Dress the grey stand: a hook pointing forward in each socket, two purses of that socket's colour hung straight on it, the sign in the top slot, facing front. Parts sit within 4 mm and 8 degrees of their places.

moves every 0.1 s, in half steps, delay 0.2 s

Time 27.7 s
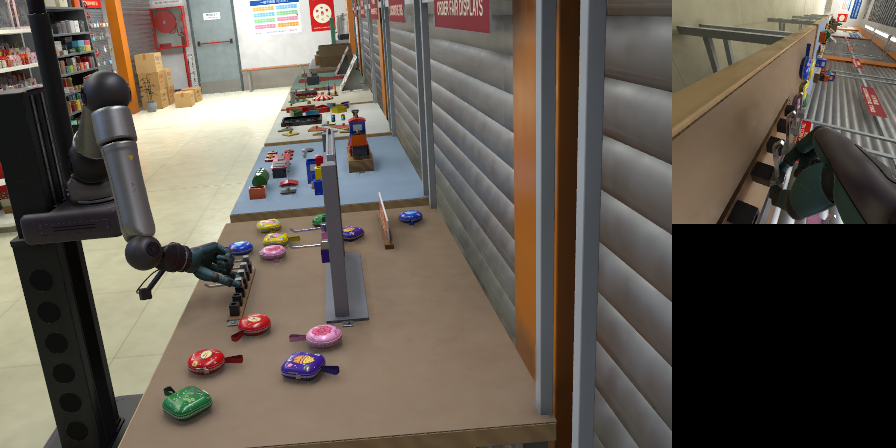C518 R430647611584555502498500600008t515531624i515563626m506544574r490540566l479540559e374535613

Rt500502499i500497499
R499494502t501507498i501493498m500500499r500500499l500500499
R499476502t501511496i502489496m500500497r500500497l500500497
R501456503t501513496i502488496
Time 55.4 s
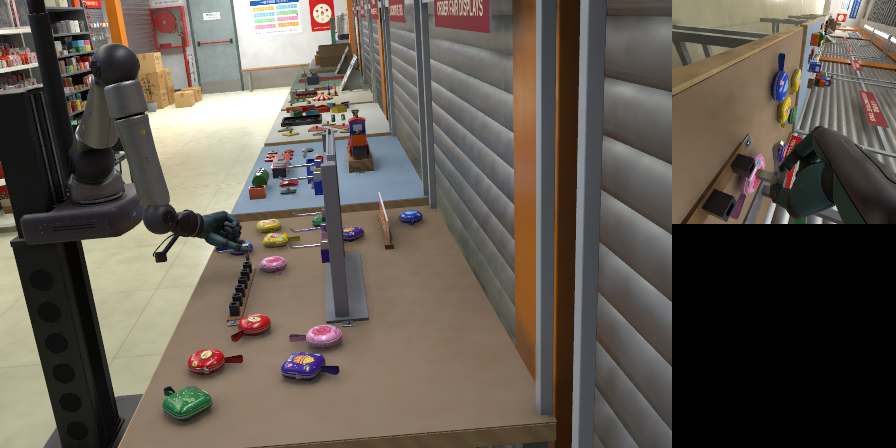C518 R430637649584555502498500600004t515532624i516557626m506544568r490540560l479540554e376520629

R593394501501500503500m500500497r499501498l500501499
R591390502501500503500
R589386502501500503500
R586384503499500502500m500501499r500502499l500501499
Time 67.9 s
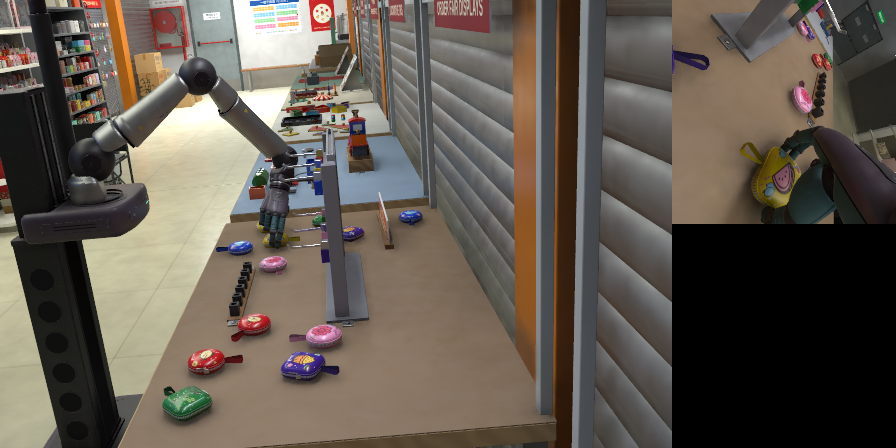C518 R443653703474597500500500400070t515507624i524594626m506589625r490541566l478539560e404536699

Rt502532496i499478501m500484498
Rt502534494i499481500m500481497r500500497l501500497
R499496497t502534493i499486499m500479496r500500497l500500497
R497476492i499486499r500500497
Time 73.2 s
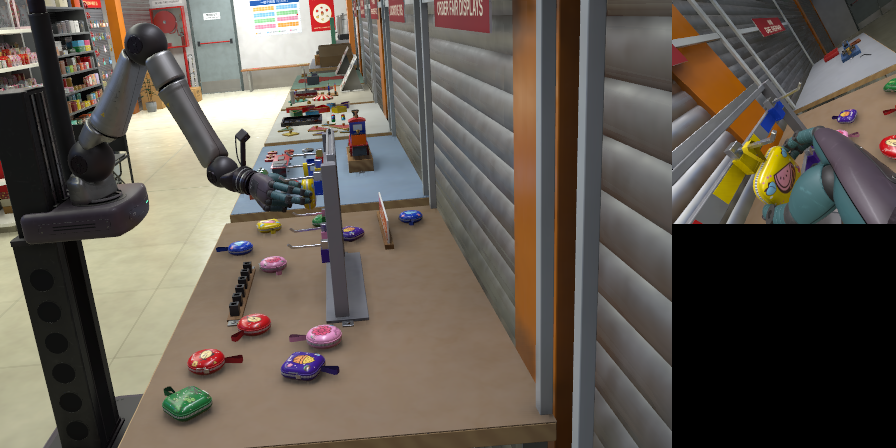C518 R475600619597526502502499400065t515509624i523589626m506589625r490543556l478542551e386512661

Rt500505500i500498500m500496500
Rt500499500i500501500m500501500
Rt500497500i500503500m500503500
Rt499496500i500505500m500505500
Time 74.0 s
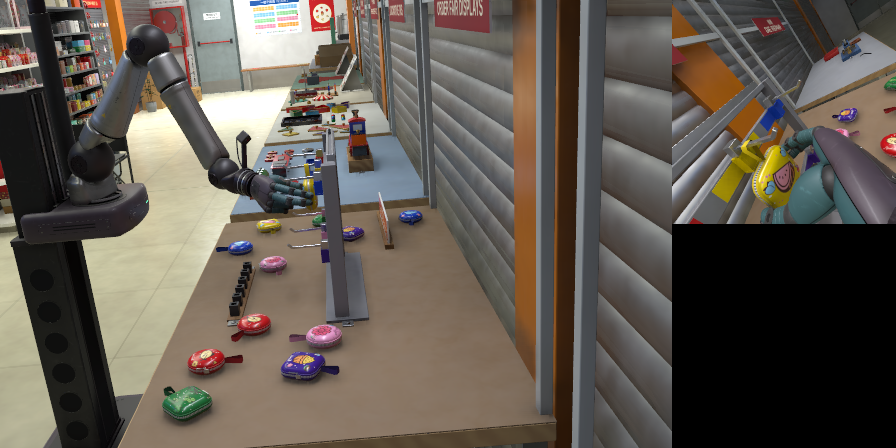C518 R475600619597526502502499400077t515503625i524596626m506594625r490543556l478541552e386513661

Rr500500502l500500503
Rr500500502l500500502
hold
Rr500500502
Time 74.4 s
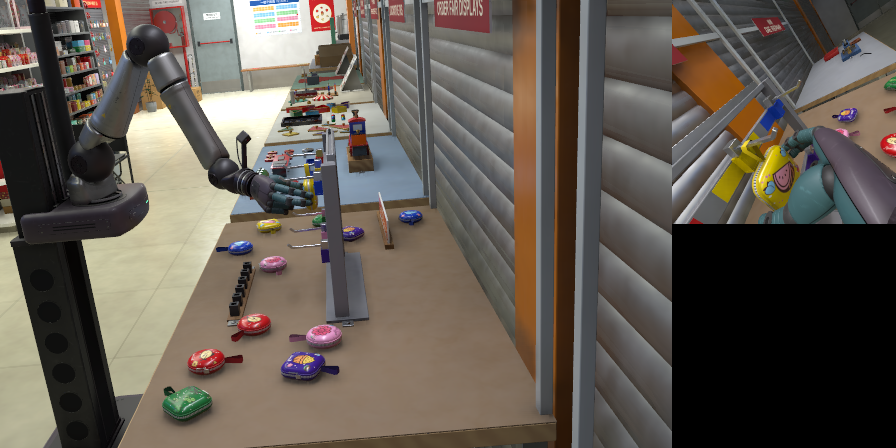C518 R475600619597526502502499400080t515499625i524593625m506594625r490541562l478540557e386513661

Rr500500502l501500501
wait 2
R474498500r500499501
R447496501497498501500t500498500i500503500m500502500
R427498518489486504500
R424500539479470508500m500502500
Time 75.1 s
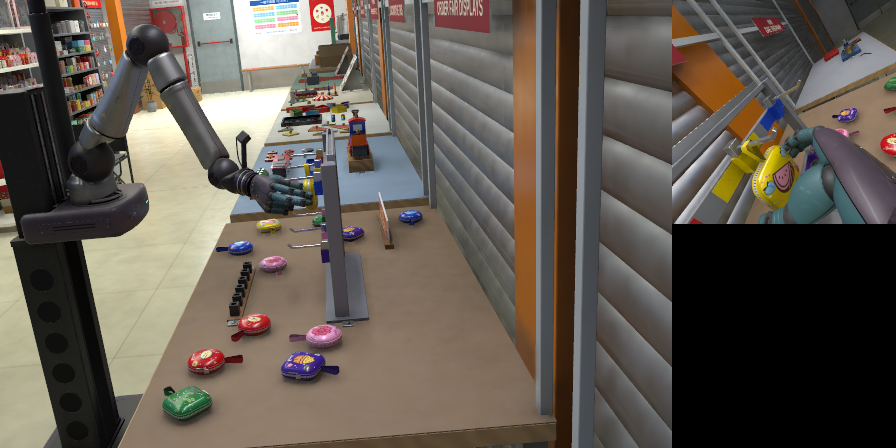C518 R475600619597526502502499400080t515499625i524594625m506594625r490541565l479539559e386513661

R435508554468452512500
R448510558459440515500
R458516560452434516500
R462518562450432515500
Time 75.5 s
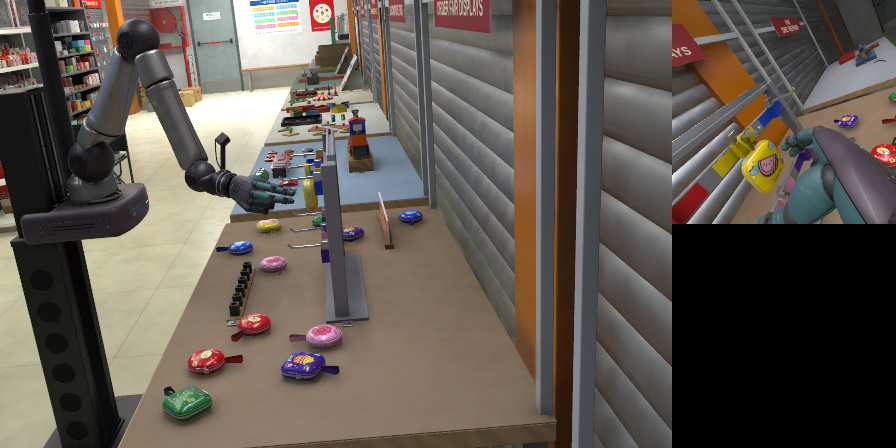C518 R462601625594531513517489402084t515497625i524596625m506596625r490540566l479539559e381509660

R461520564449432513500
R461522564448430510500
R463524565446430509500
R463524565447430507500e508504506
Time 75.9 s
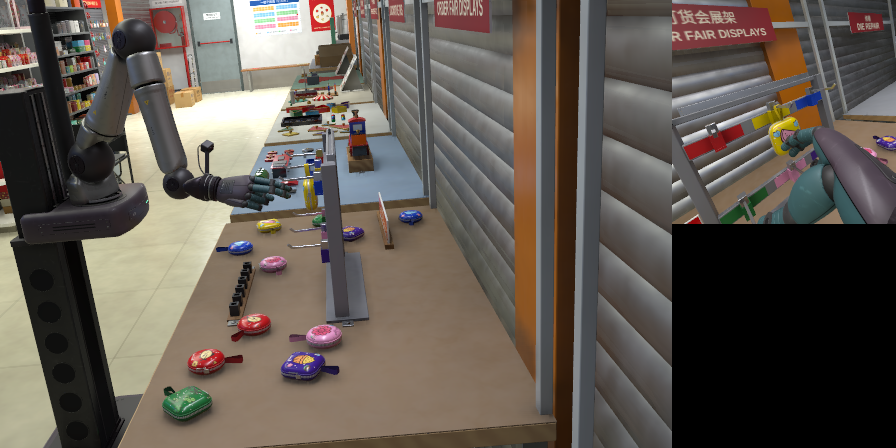C518 R455604637580547537555466424084t515497625i524596625m506596625r490540566l479539559e380509657

R462526566446432505500
R462528566446432503500
R460530567445432500500
R460530567446430498500
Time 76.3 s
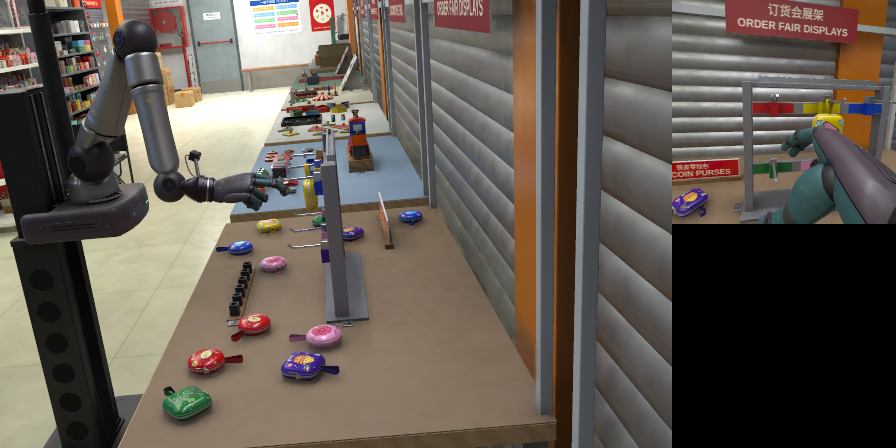C518 R448609649559565548581451467084t515497625i524596625m506596625r490540566l479539559e381510657

R459530569447430496500
R459534569447432496500
R457536568446432494500
R455538568446432494500
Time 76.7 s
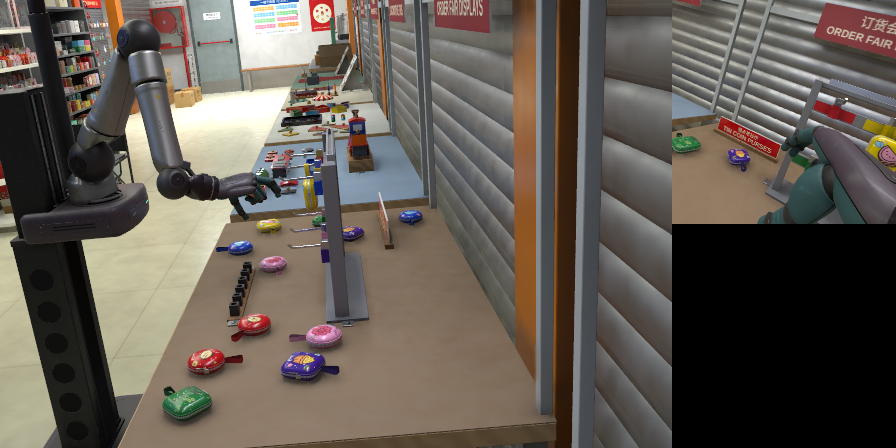C518 R441616661540581544583448520084t515497625i524596625m506596625r490540566l479539559e382510661

R455540568447432492500
R454542570449432493500
R452544569449432493500
R451546568447432492500
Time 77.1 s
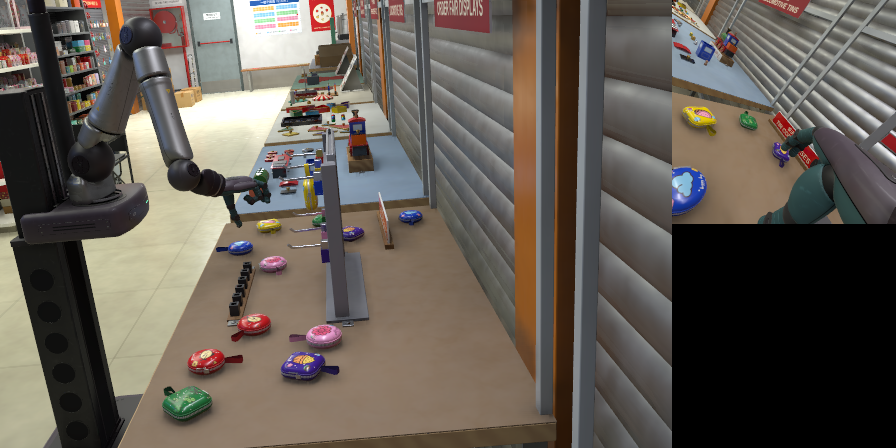C518 R433623673528592529563460567084t515497625i524596625m506596625r490540566l479539559e381508668

R451550566449436491500
R451552562456442492500
R458554551467458495500
R465550539479474497500
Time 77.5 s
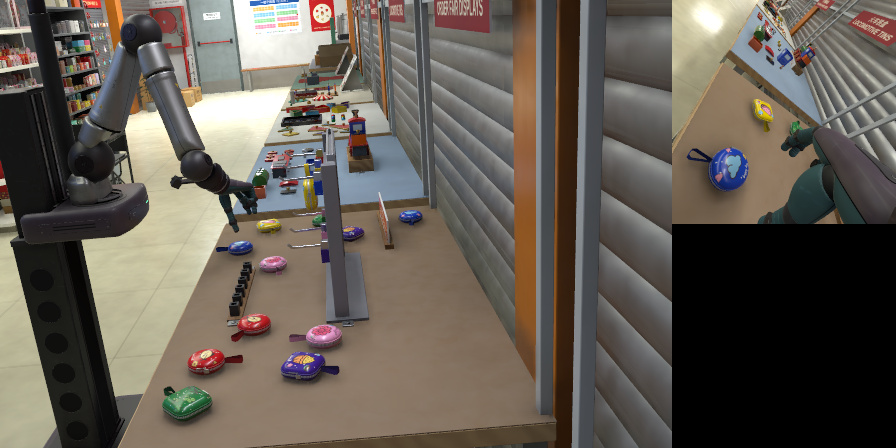C518 R424632684524597508527485595084t515497625i524596625m506596625r490540566l479539559e379506677

R478534521
R490516509
R496504500500498500500
hold
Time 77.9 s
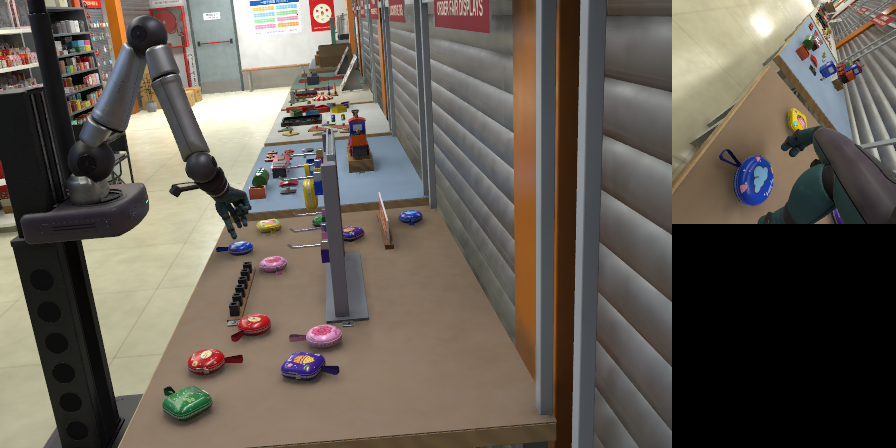C518 R418641692526597498507500600084t515497625i524596625m506596625r490540566l479539559e381508682

R498498499500500500500
hold
hold
R500524500
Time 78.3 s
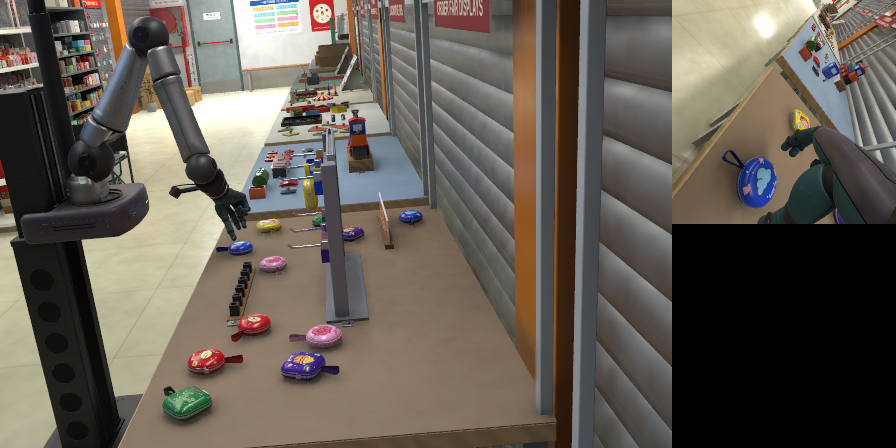C518 R418641692526597498506500600084t515497625i524596625m506596625r490540566l479539559e382508682

R500548500
R501564498500502500500
R501560498t500505500i500493500m500494500
R498542499t500511500i500487500m500488500
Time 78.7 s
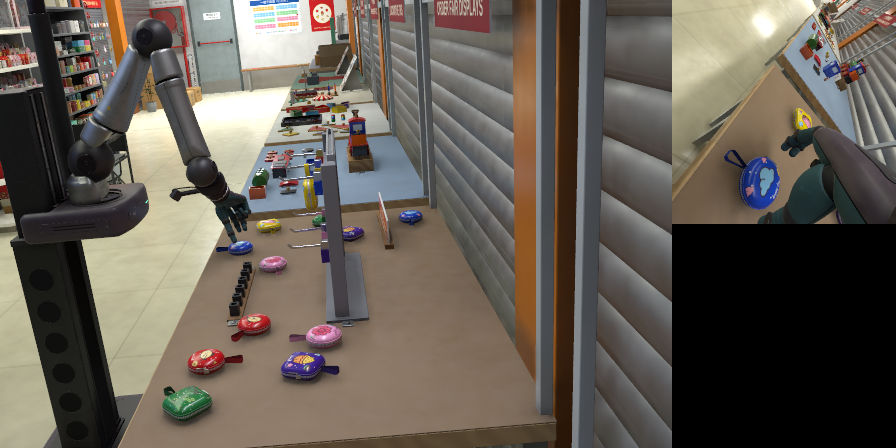C518 R418645692526597498507500600084t515497625i524596625m506596625r490540566l479539559e385511682

Rt500511500i500489500
R498506499t500504500m500495500
Rt500504500i500497500m500498500
Rt501517499i499491500m500492499r500501498l500500498
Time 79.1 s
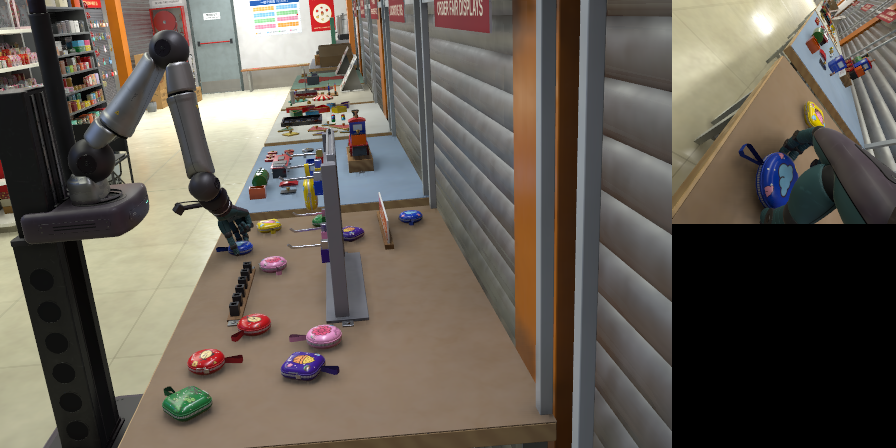C518 R418653692526597498508501600066t515506625i524586625m506586625r490540566l479539559e393517682

Rt502530496i499485499m500486497r500500497
Rt502531496i499484499m499486497r500500497l500500497
R499496497t501526497r500500497
R502476490503502499500t501521498i499487499m500489498r500500497l501501498
R507454479504506500500t501518499i499489500m500491499r500500497l501501498
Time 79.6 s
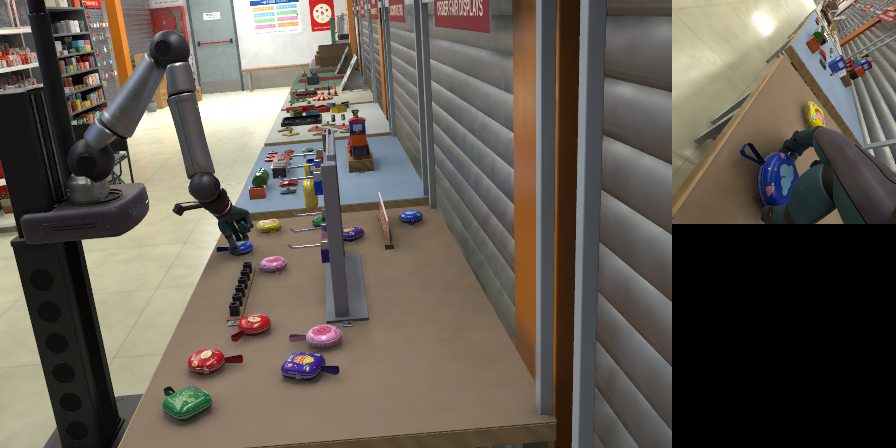C518 R418653692526597498508500600062t515508624i524585625m506584625r490540563l479539557e393518682

R519440452518518499500t501516499i499491500m500492499r500500497l501501498
R530440426532532501500t500514499m500493499l500500498
R537446409546546500500i499491499r500501497l500500498
R538450403555556500500l500500498
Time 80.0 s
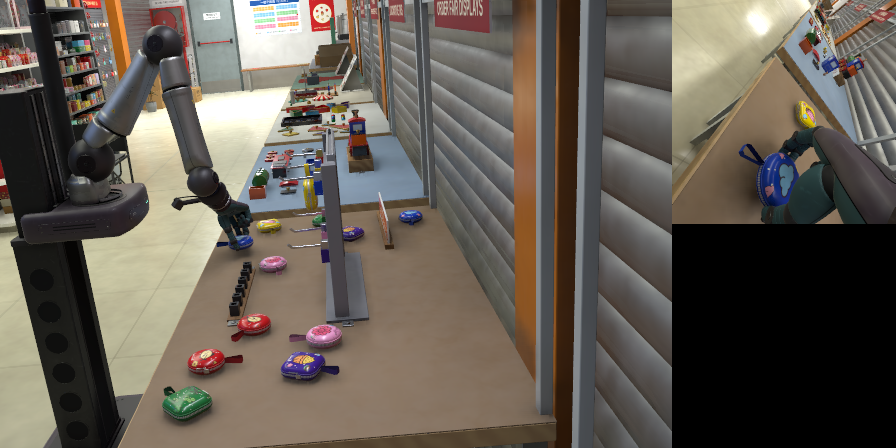C518 R420647689526597500512497599062t515507625i524584626m506584625r490540560l479540554e389514679

R535454404557560499500l500501498
R534456403559562500500t501514500i499493500m500494500r499501499
R532458403559560500500t501513500
R532460403559560500500m500495499r499502499
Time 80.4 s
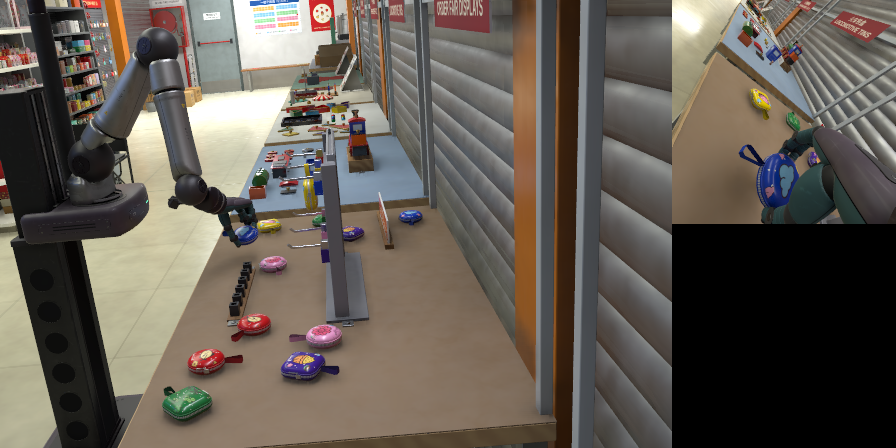C518 R427638674529593521541468585063t515506624i524584625m506584625r491541557l479541552e391516664

R529460404559560500500m500494499
R528460405559562500500t501515499i499492499
R526460405559562500500t501516499m500493499
R526462406559560500500
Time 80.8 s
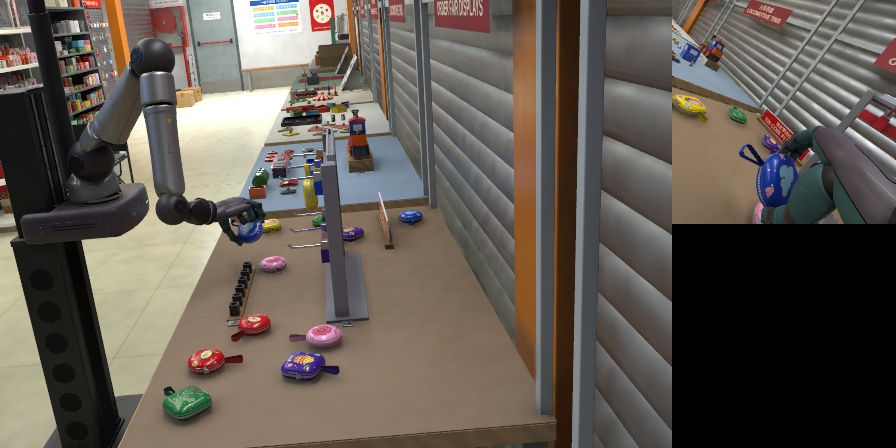C518 R433630657541582540567443549063t515506624i524584625m506584625r490543556l478541551e391521648

R526460406557560499500i499492500
R525460408557560499500t501514500m500494499
R524460410557560499500t501513500
R521460411559562500500i499493500
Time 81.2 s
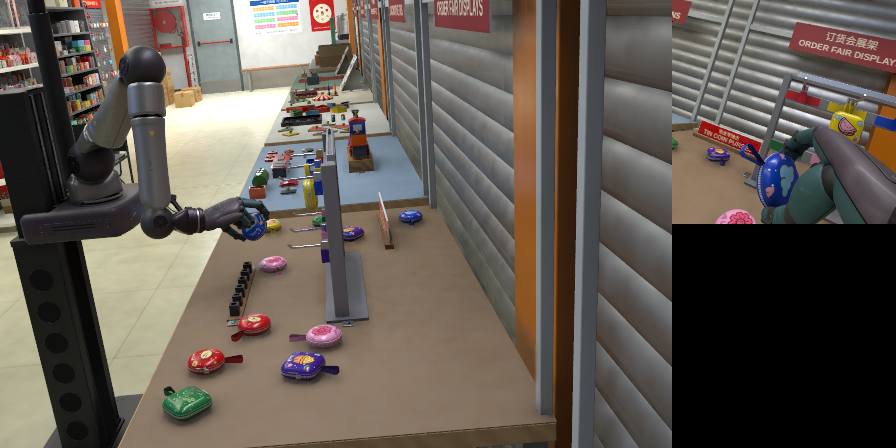C518 R439623640557566549576435499063t515507624i524584625m506584625r490543556l478541551e388524636

R521460411559562500500t501515499i499492499
R521458411558562497500t501517499
R521458413556562496500m500493499e474472510
R521458413556562496500t501516499
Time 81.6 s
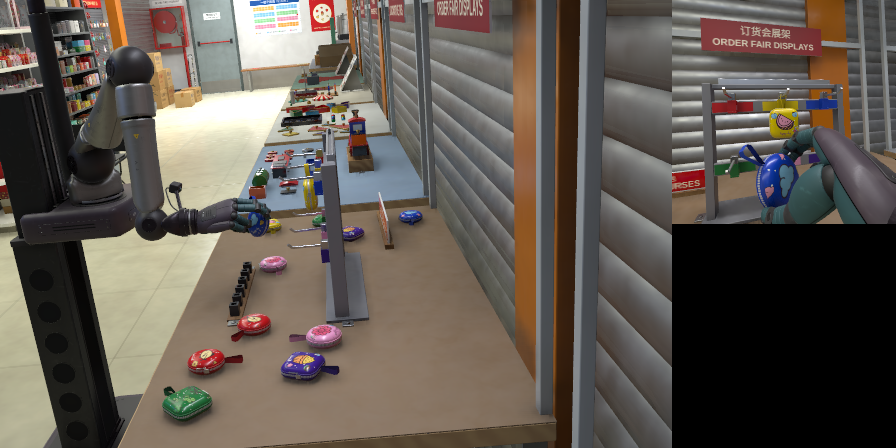C518 R444615624575548545566444449063t515506624i523584625m506584625r490543556l478541551e382523631

R522456416558562497500t501515499m500494499
R523454416556562496500t501514499
R524454419554558497500t501513500i499493500
R527454422547552497500m500495499
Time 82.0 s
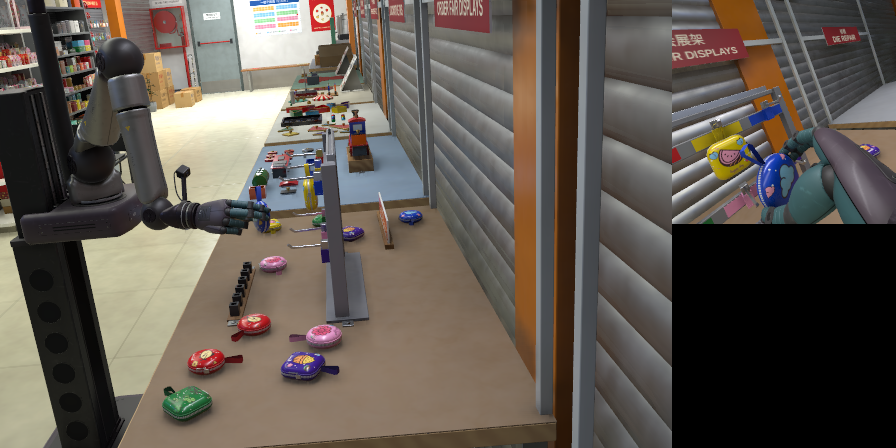C518 R448607607590533527538468413063t515506624i523584625m506584625r490543556l478541551e377518634

R531460433536538498500t501512500
R531466448520524500500i500493500
R523480468509510500500t501515499i500492500m500494499
Rt501516499
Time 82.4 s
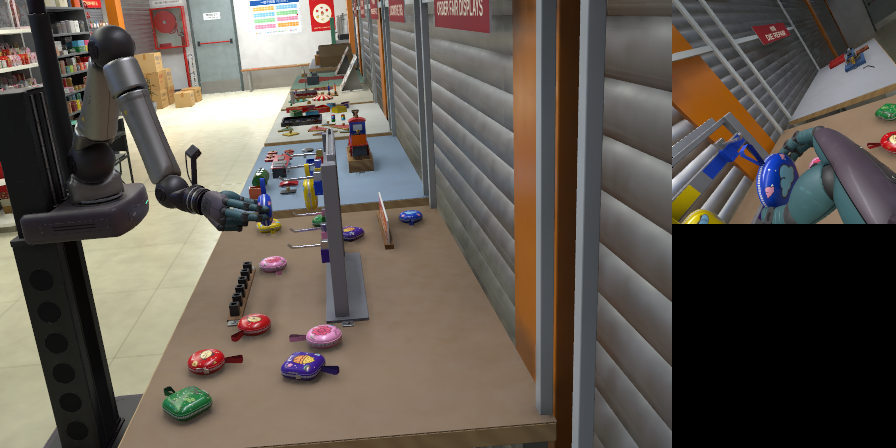C518 R454600592596526506507496400063t515506624i523584625m506584625r490543556l478541551e372511639

R502496496
Rt501515499
Rt500514499
hold
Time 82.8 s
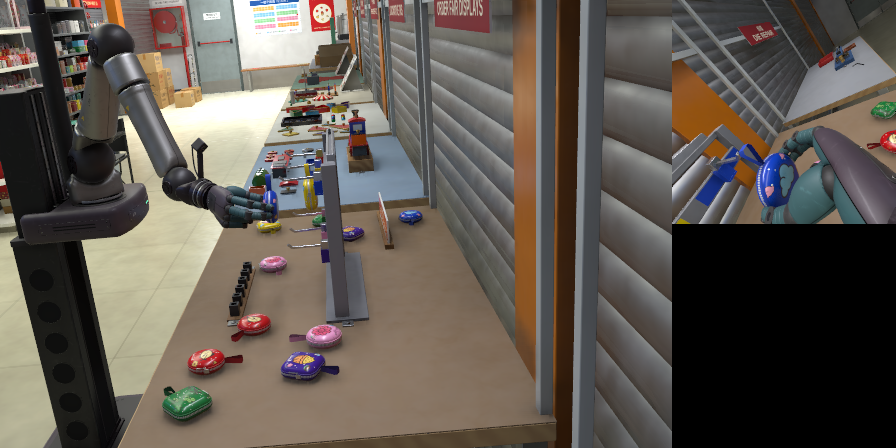C518 R457597588597525503503500400063t515507624i524584625m506584625r490543556l478541551e372511640

R505498498501502498500t500513500
R514498497500502496500t501512500i499493500m501495500
R525498498500500496500
R530498500
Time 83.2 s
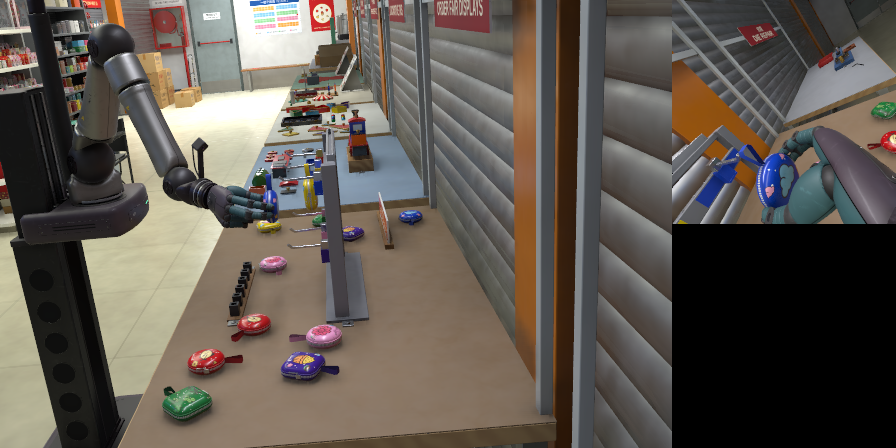C518 R457597588597525502502500400063t515506624i524584625m506584625r490543556l478541551e372511640

R532500501t501514500m500494499
R531502503
R531506503t502515500i499492500
R534508502t502516499i499491499m500493498
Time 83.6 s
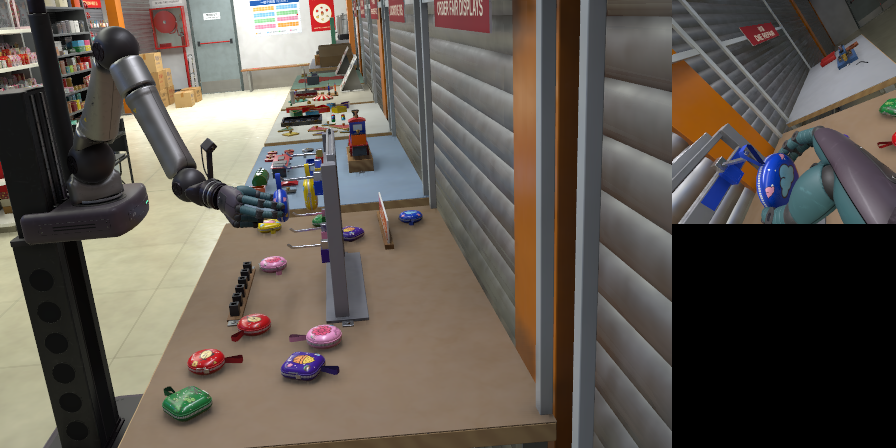C518 R463597587597523503503500400063t515506624i524584626m507584626r490543556l478541551e374513639

R538508503501500498500t502517499
R544504504500500496500t501519499i499490499m500492499
R545502502501500494500t501518499
R540502502499500493500t501517499i499491499m500493499
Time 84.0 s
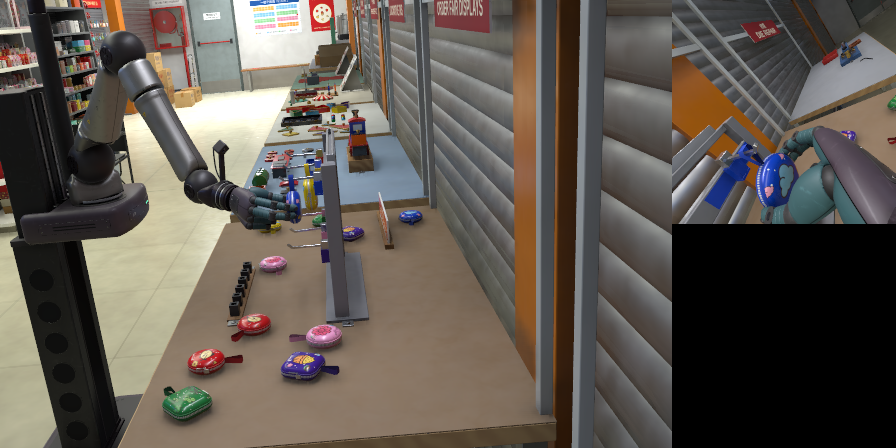C518 R470599588597523503503500400062t515506625i524584625m507584625r490543556l478541551e378515639

R525504502501500494500t501516499
R510504502
Rt501515499i499492500m500494499
R497502501t501511500i499494500m500496500
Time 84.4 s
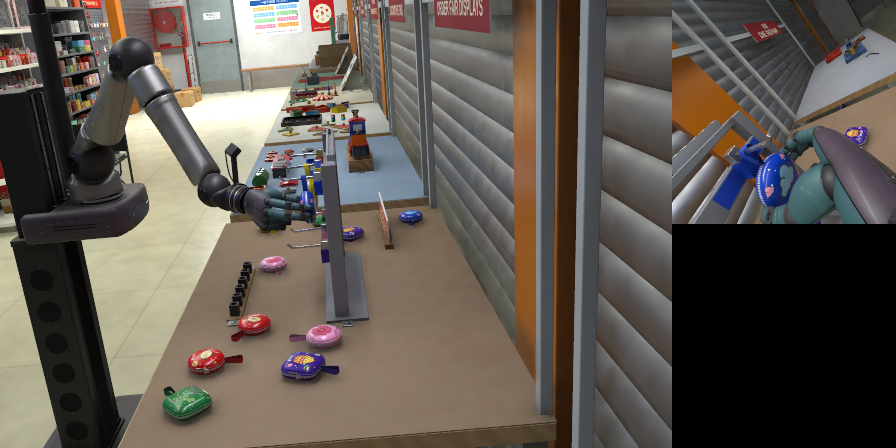C518 R476599588598519503503500400062t515506625i524584625m507584625r490543556l478541551e382519638

Rt500504500i500498500m500499500
Rt500499500i500501500m500501500
Rt500497500i500503500m500503500
Rt500495500i500505500m500505500
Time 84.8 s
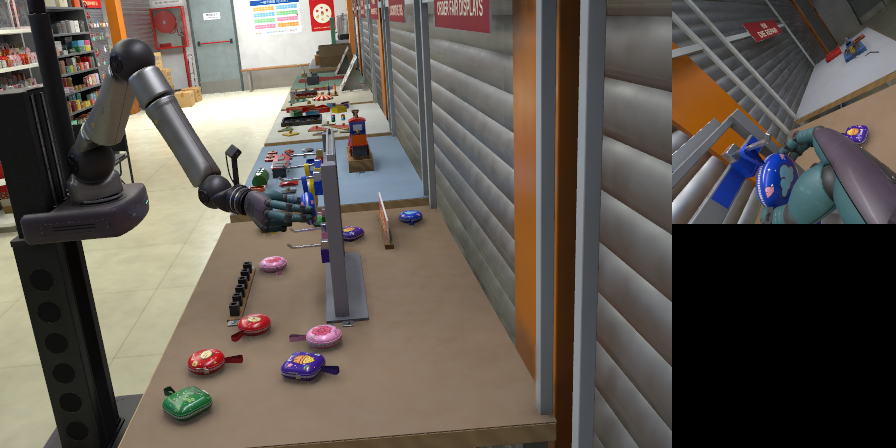C518 R476600588598519503503500400064t515506624i524584625m507584625r490543556l478541551e383520638

Rt500492500i500510500m500509500r500498504l500500503
Rt500496500i500507500r500499504l500499503
Rt500499500m500504500r500498507l501498506
hold
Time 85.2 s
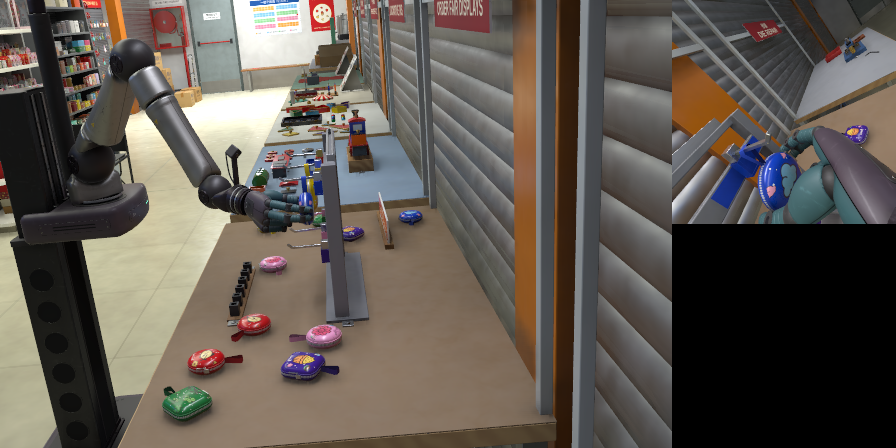C518 R476600588598519503503500400079t515499624i524593625m507592626r490542558l478541553e383520638

Rr500500503l500500503
Rr500500502l500500502
Rr500500502
hold
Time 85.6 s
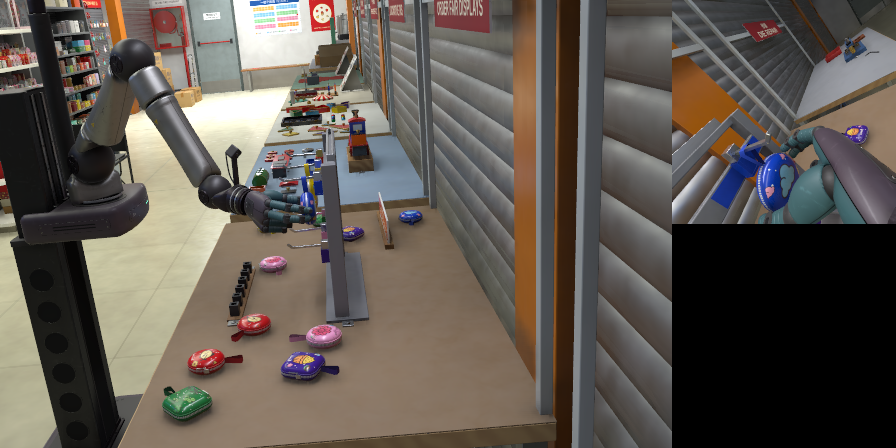C518 R476600588598519503503500400080t515499624i524594625m507594626r490541564l478540558e383520638

Rl501500501
Rr500500501
R496498500
R474496500
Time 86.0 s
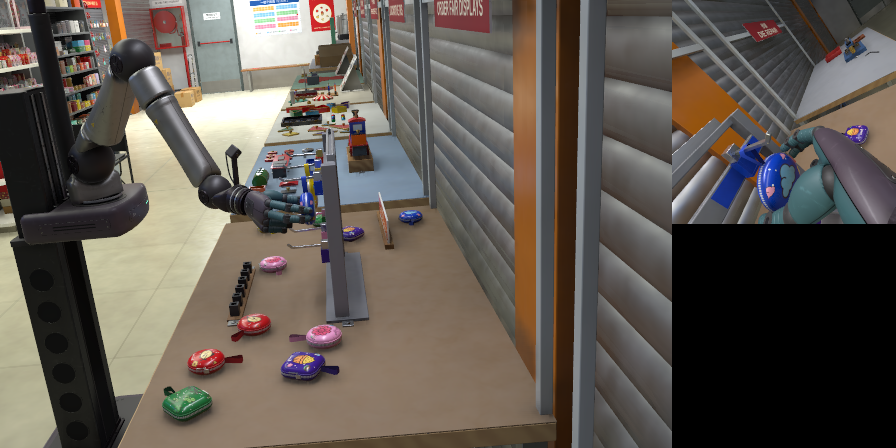C518 R476600588598519503503500400080t515499624i524594625m507594626r490541565l479539559e383520638

R450498495499500502500t500498500i500502500m500503500
R429508478500500511500
R423524457500498524500
R426540430500494546500
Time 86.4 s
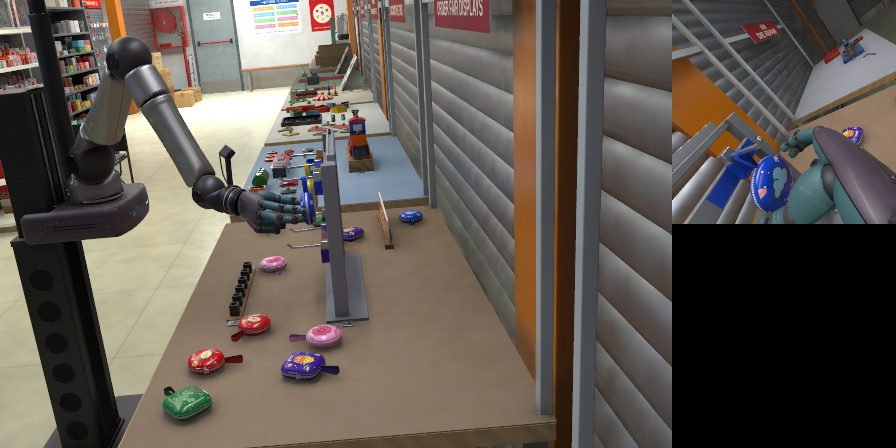C518 R471600587598520503503500400082t515498624i524595625m507595626r490541566l479539560e381519637

R432550411500492565500
R437556400499492578500
R439558399498492584500
R441556400497496586500
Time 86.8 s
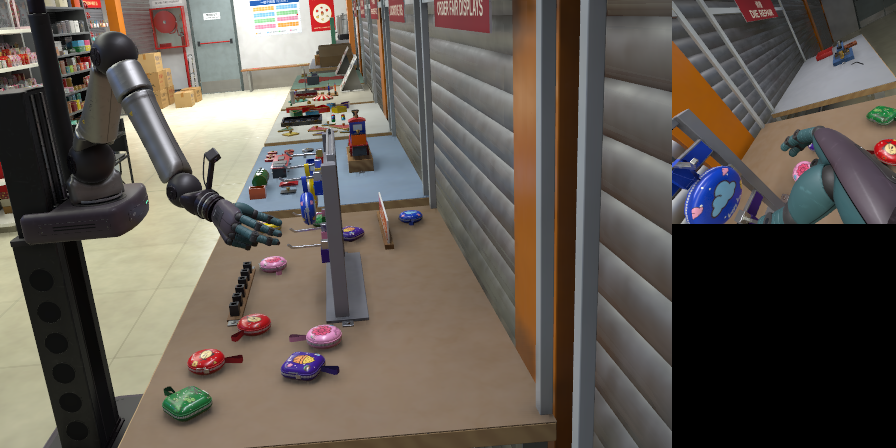C518 R459609575588547506506502400084t515497624i524596625m507597626r490541566l479539560e374515635

R440556402497498586500
R441554405495500585500
R441554406494502585500e537552466
R442552409491504586500e557566470
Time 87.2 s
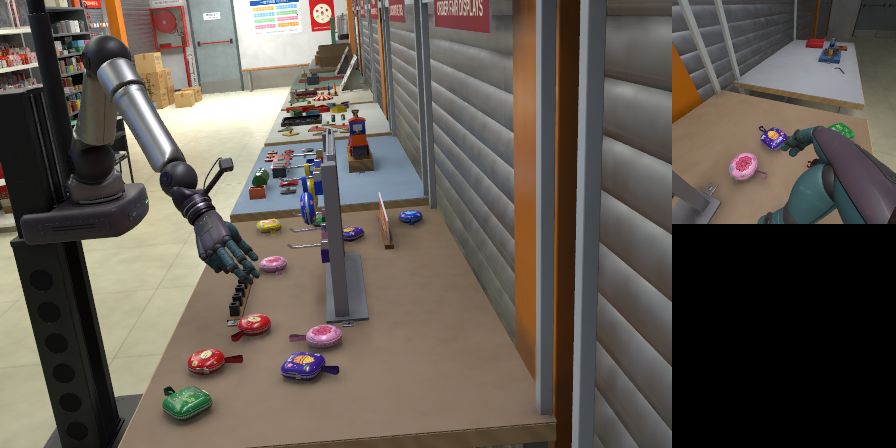C518 R448621558553584508508504400084t515497624i524596625m507597626r490541566l479539560e371517630

R443554412489504585500
R446554420490504578500
R449554432489504570500
R459550449493502551500
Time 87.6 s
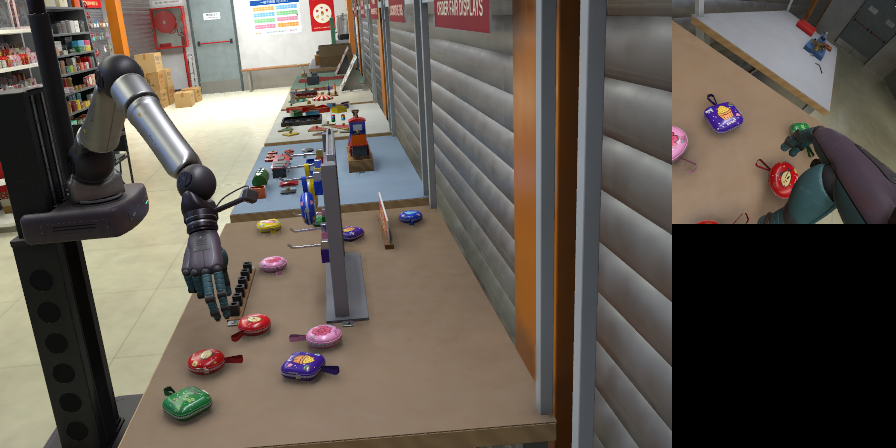C518 R435631541505600503505503400084t515497624i524596625m507597626r490541566l479539560e379527624

R469546467495502533500
R481530483497500516500
R490514493
hold
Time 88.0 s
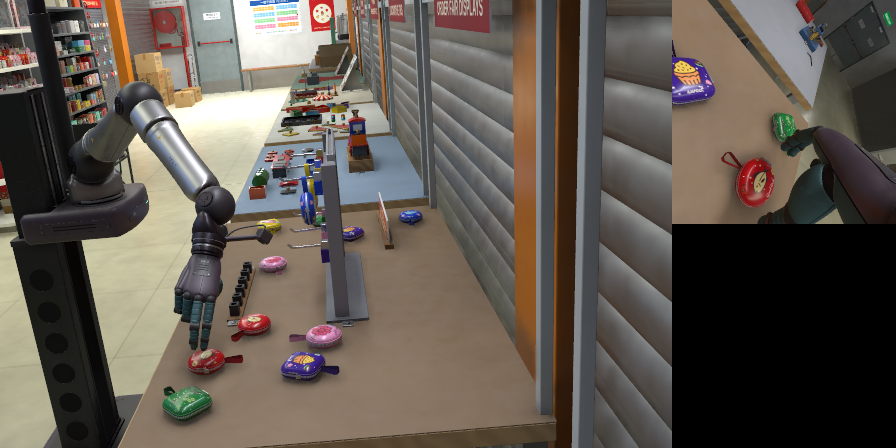C518 R427640531476597500502501400084t515497624i524596625m507597626r490541566l479539560e388542619

hold
hold
R501524503
R500550504500502500500
R500566504
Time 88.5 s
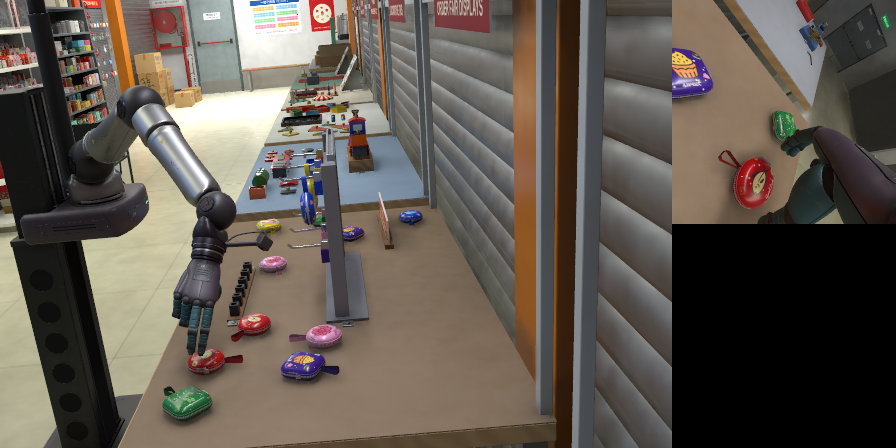C518 R427641531474597499503500400084t515497624i524596625m507597626r490541566l479539560e389544619

R499562502t500506500i500494500m500494500
R497540501t500512500i500488500m500488500
R497522501t500511500m500488500
Rt500508500i499496500m500497499r500500499
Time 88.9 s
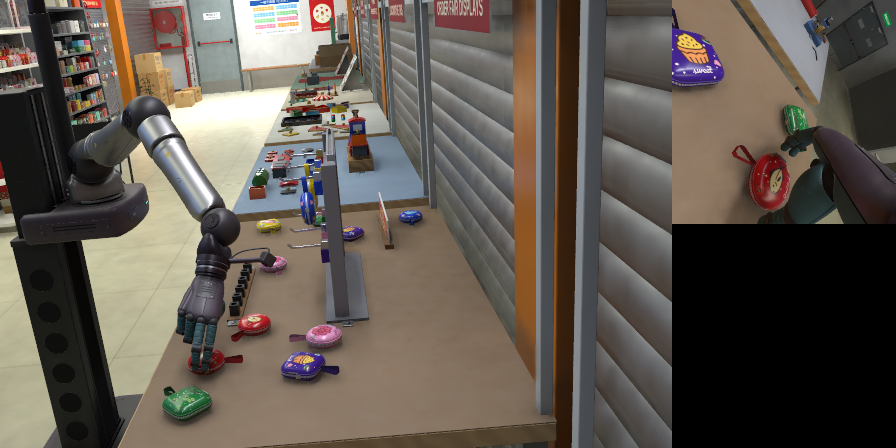C518 R427650531474597500502500400082t515498625i524595625m507596626r490541566l479539560e392551618

Rt501519499i499491500m500493499r500500497l500500498
Rt502532496i499485500m499487498
Ri499484499m499486498r500500497l501500497
Rt502530495i499482498m500485497r500500497
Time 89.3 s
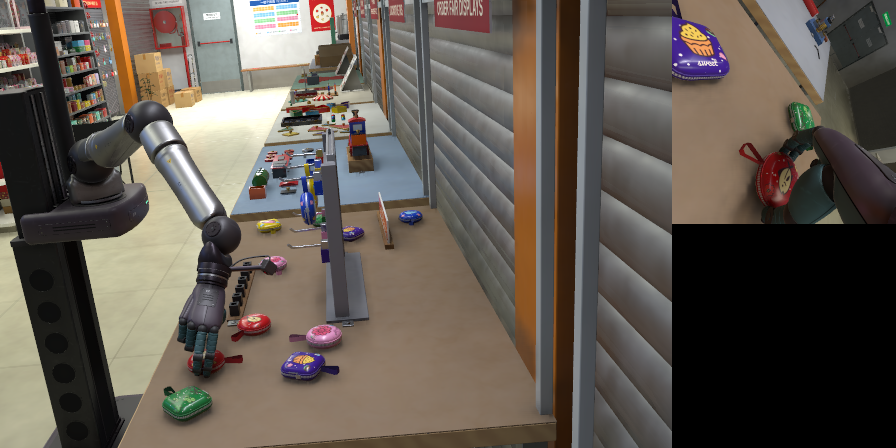C518 R427653531474597500502500400064t515508624i524587625m507586625r490541565l479539559e392553617

R498496504t502525497i499485499m500488498l501501498
R501476513500500496500t502523497i499487499m500489498r500500497l500500498
R505452528502500490500t502520498i499489500m500491499l500500498
R511434559507498470500t501519498m500492499r500501497l500500498e462402523
R518432593514498447500t501517498i499490499r500501497l500501498
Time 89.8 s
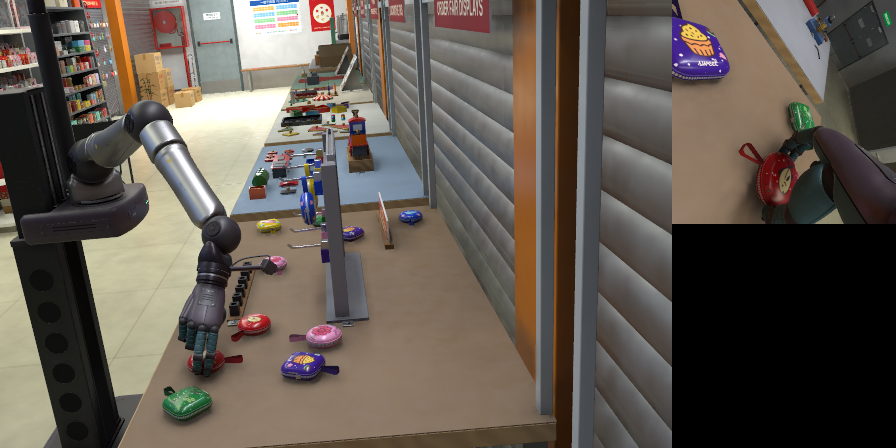C518 R427653532474597500502500400062t515508625i524585625m506585625r490540561l479540555e392552618

R520436620518498429500m500493499l500501498
R522438634517498420500t501517499r500501498l500501498
R523442641514498419500t501516499i499491500
R523444643510500422500t501514499i499493500m500494499r500501499l500501499
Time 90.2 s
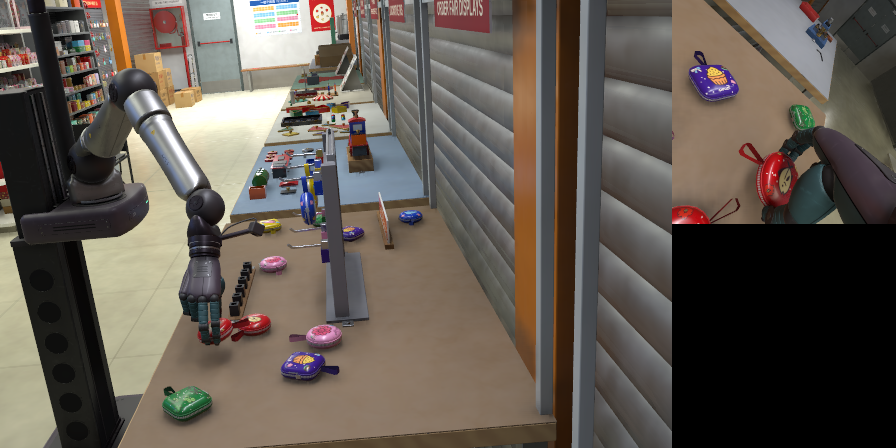C518 R431642545500600506504506400063t515508624i524585625m506585625r490541557l478541553e384532623

R522446645509502425500t501513500m500495500r499501499
R521446647505502428500t501512500
R519446646504504432500
R518446643500504435500t501514499i499492500m500494499r500501500
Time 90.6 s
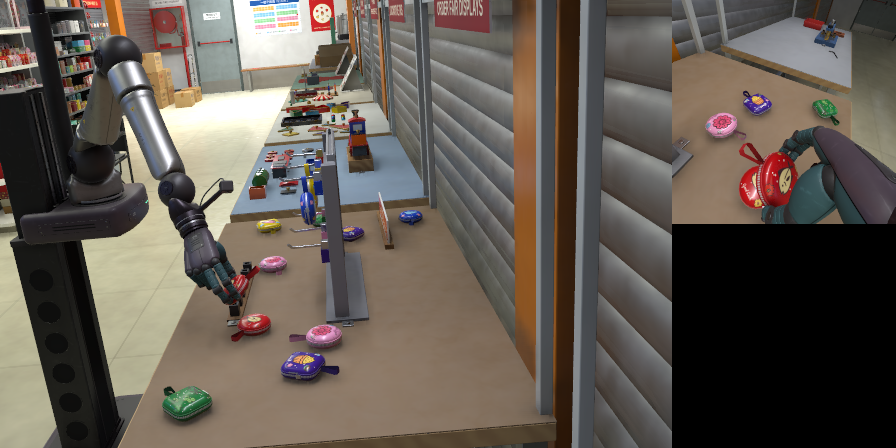C518 R437632570546588512508509401063t515508624i524586625m506585625r490542556l478542551e377516636

R519444641500506441500t501516499i499491500m500493499
R519444641498506445500t501517499
R521444642496506450500e516490568
R521444642496506455500t501516499e519494572
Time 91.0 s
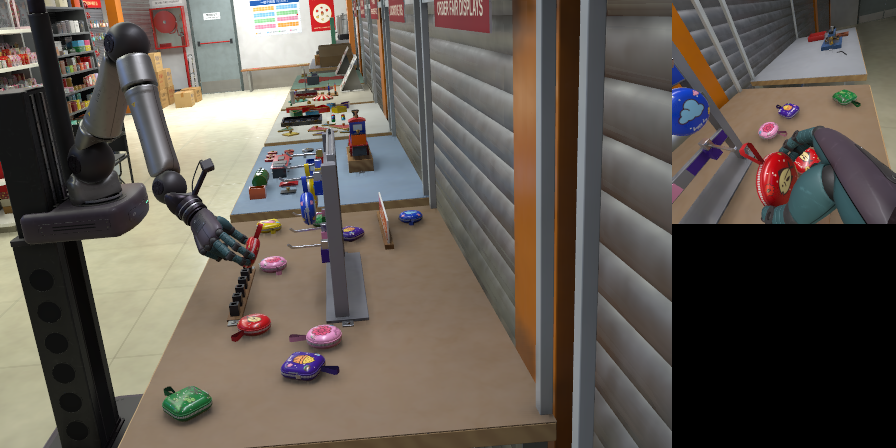C518 R442621596577563510508506401063t515508624i524586625m506585625r490543556l478542551e378510650

R523442643496506459500e513494575
R523440641496506463500
R524440635497506472500
R524442624499504482500
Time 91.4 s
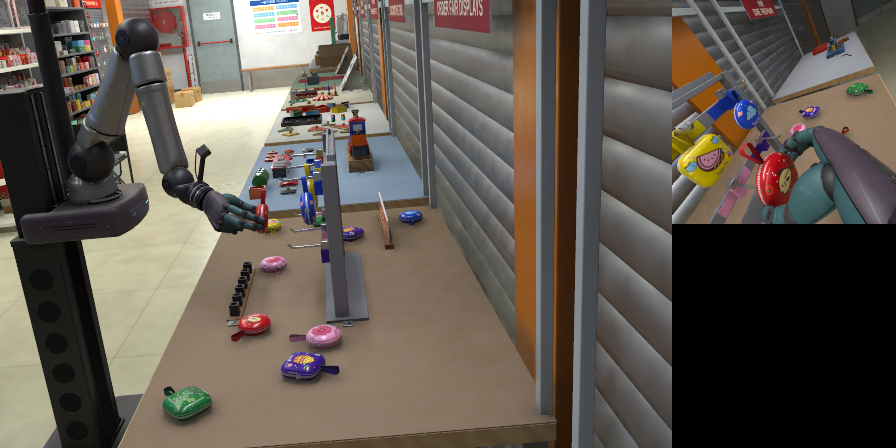C518 R447610621592539505505502400063t515508624i524586625m506585625r490543556l478542551e381509662

R528452600500502489500
R531464575
R523478543
hold
